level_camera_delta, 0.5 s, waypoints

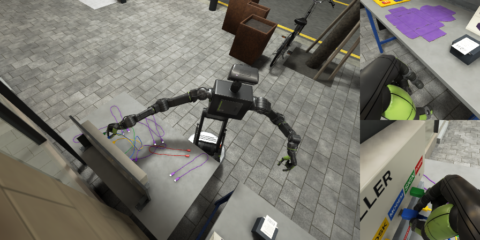R -428 1101 590, -38 80 -46, -79 -2 61, 2, tips 16 35 124, 18 60 126, 7 46 63, -10 43 56, -22 42 51. L 830 1130 401, -51 80 -30, -51 0 86, 18, tips 15 -24 125, 15 -70 126, 6 -44 74, -10 -40 66, -21 -39 59. Base. Camera 1310, 6 82 57, 100 -8 0

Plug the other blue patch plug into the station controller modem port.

R500501497500499500498t503528487i504470485m500500500r500500500l501499500 L500500500500500500499t500500500i499500500m500500500r499500500l500500501 B500500500
